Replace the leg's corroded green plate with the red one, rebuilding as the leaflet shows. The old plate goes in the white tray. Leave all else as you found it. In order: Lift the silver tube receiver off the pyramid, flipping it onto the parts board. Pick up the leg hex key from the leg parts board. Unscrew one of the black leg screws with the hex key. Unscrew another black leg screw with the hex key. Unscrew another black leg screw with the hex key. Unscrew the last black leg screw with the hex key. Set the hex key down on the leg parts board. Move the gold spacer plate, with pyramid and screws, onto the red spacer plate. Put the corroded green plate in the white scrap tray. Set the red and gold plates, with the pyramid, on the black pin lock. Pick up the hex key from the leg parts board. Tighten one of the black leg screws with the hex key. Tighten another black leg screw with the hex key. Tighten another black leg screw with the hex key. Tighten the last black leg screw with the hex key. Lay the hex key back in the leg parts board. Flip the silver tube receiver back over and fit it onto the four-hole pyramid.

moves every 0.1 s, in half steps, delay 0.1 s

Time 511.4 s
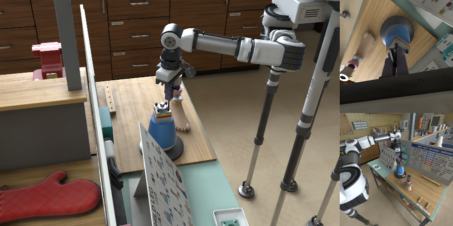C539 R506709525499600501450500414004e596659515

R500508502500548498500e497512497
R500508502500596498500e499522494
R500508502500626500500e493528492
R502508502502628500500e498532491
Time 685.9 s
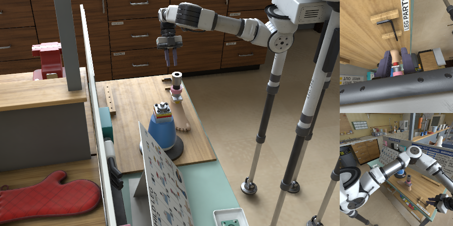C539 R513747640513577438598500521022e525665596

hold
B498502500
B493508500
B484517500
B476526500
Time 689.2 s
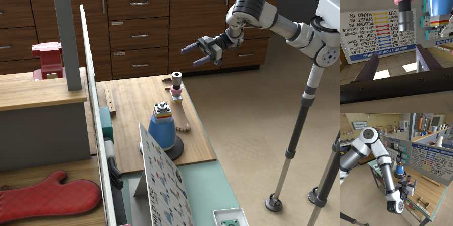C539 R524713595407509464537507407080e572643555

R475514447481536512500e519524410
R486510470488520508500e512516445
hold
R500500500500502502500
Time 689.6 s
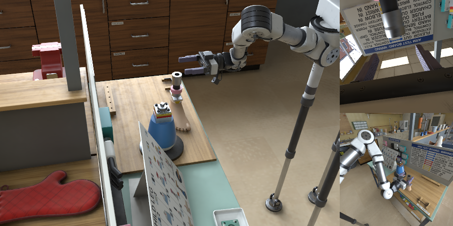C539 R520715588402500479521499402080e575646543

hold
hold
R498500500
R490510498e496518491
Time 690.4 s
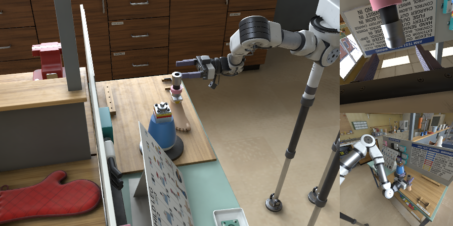C539 R516722587402500479521500402080e573659535

R472540490e501572459
R481528494e502550474
hold
R498504500
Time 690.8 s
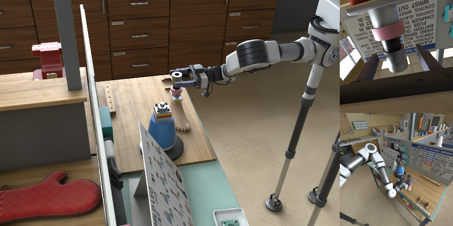C539 R511729585402500479521500402080e573669529

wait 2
R500500500500500500460
R500500500500500500460
R500500500500500500460
hold
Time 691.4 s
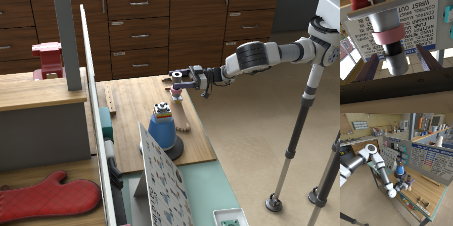C539 R511729585402500479521500402080e573670529

hold
R500500500500500500460
R500498500500500500460
R500500500500500500460
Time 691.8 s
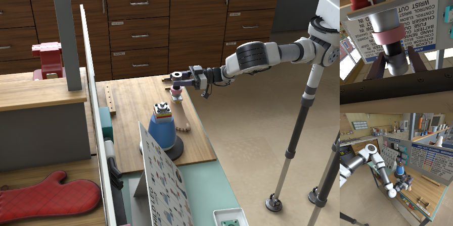C539 R511729585402500479521500402039e573669529

hold
hold
R500474500502500500500e513502478
R500448498508500502500e524498464
R500422498529500506500e535494452
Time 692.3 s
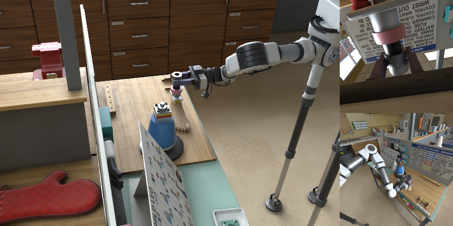C539 R511725585402501479521502402039e575670525

R500412500552500513500e538498449
R500412500574500518500e538518447
R499420496586500521500e539540445
R497436487591500522500e538558447
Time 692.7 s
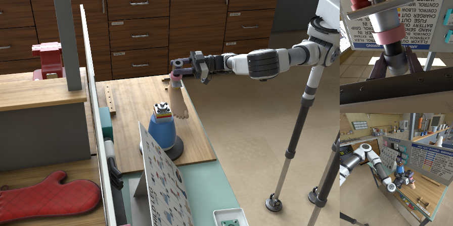C539 R511711585402501479520540410039e582673515

R494452478591500522500
R492468470591500522500
R491482465591500522500
R490490459593500522500e553606462
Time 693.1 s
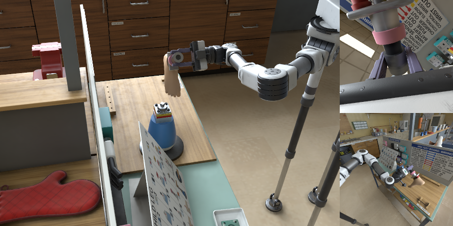C539 R509702579402500479509591460039e591690505

R488492452594500520500e557604471
R486492442594500520500e567606476
R484494433593500522500e573608483
R480496424593500522500e577608492
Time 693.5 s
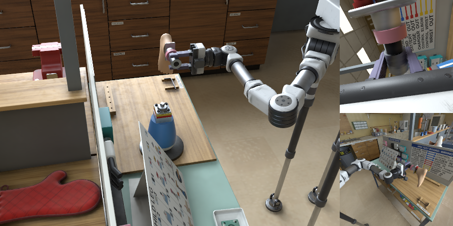C539 R506701570402501479497599515039e604711500

R477498415594500520500e577606502
R477498409594500520500e573602514
R477498407594500520500e564596524
R474502402593500522500e554588532
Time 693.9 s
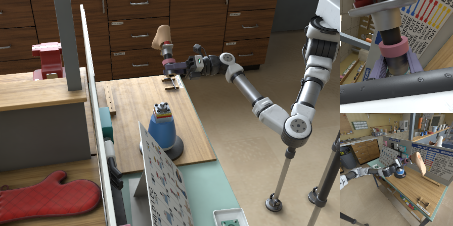C539 R501700550402500479484563576039e618731502

R473506396591500522500e545580536
R473514398582500518500e535564536
R478518411568500515500e526550532
R486530444543500509500e520538529
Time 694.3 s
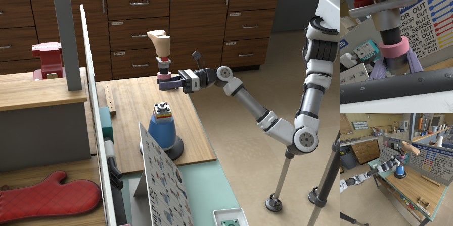C539 R496702532402500479479515597039e626744509

R493538474520500504500e517532524
R499528496e511520515
Re505508505
hold
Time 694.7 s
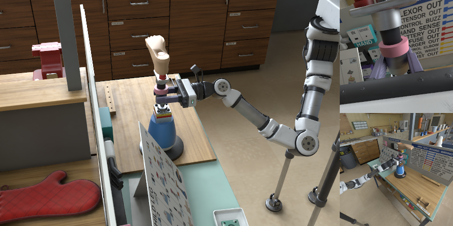C539 R495708527402500479479500598039e628749512

hold
R500498502502500502500
hold
R502500500506500501500
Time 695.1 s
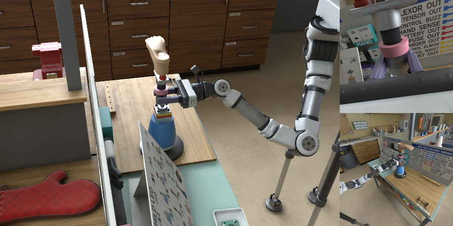C539 R494708527402500479479500598039e628749513

R506502499510500502500
R506504499
R502506500
R500508500502500500500
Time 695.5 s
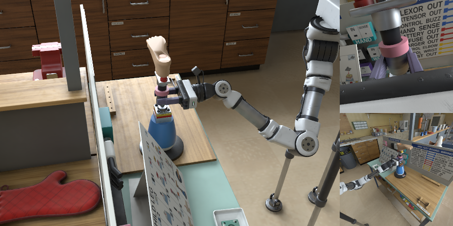C539 R495709527402500479479496598039e629751515

R500508500
R502508500
R500510502
hold
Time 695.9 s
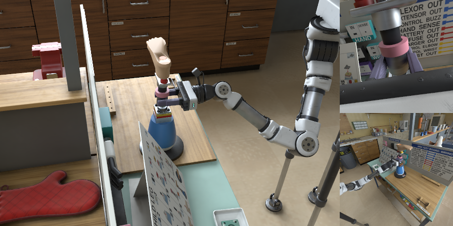C539 R495711527402500479479495598039e630752516

hold
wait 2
R500502500
R500508500
R500510500
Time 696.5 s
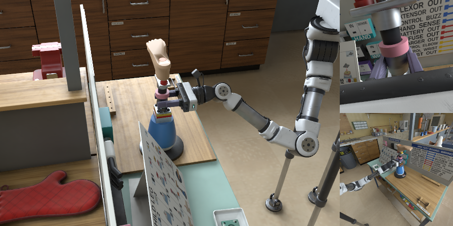C539 R495712527402500479479495598039e631753516

R498510502
R498512502
R498516502e504502501
R498520502
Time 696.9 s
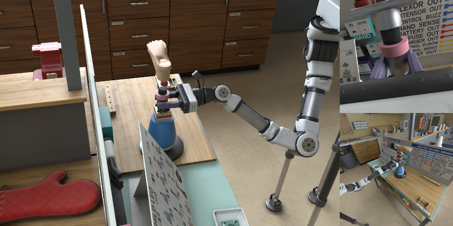C539 R496713527402499479479495598039e631754517

R498524502
R498530502
R496534501
R496538501
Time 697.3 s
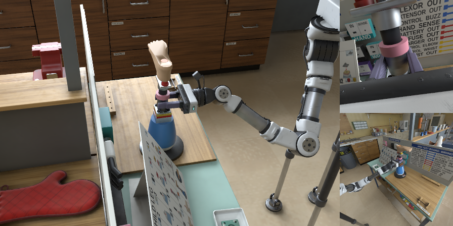C539 R496713527402497479479496598039e632754518

R496540501
hold
hold
hold
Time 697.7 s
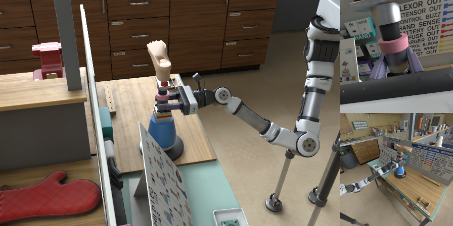C539 R496715527402497479479496598039e632755519

R496526501
R496522501
R496516501
R496512501
R496506501
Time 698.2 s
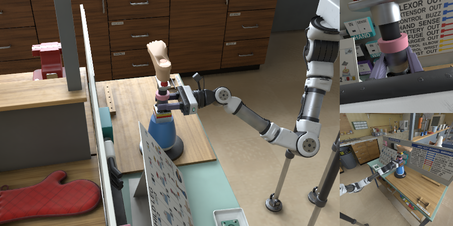C539 R496715527402498479479496598039e632755518

R496502501
hold
hold
R496500501
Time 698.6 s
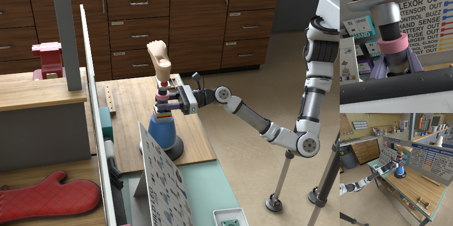C539 R496715527402500479479496598039e632754517

R496496501
R496490501
R496486501
R500498500500500500500
R498498502500500502500
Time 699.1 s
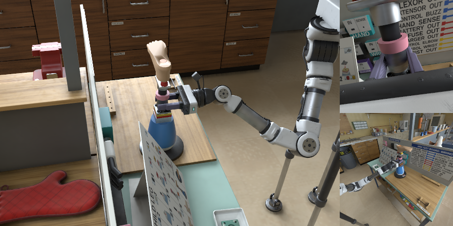C539 R496715527402501479479496598039e632754517

hold
hold
hold
hold
R500498500
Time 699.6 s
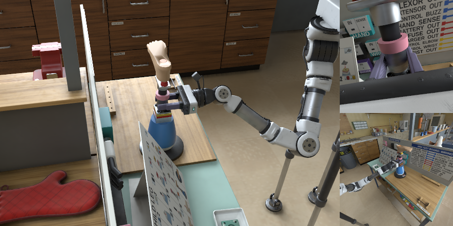C539 R496715527402501479479496598039e632754517

hold
hold
hold
hold
R500500500500500500527
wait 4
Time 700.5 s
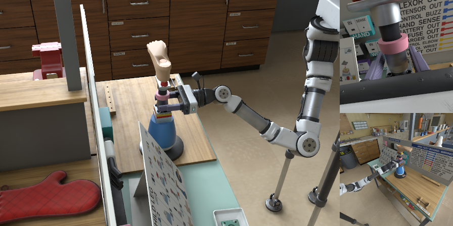C539 R496715527402501479479496598066e632754517

hold
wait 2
R525500507
R552500513502500502500
R572498518
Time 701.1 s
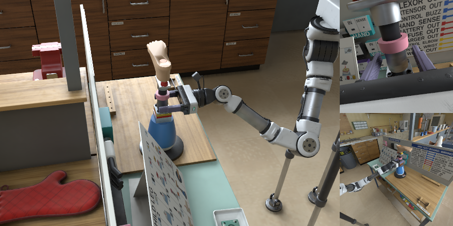C539 R499715528402501479479496598066e636756519

R578498517e566522518
R580500517
R581502515
R576500516
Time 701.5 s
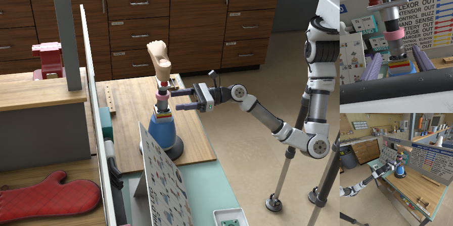C539 R514715531402500479479495598066e649761523

R568500515
R543500509
hold
hold
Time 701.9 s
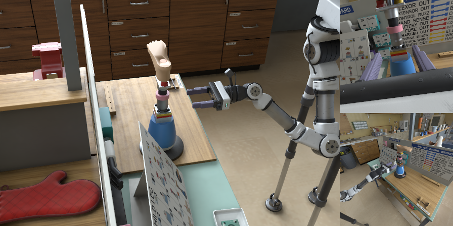C539 R526714534402500479479495598066e658762526

hold
hold
hold
hold
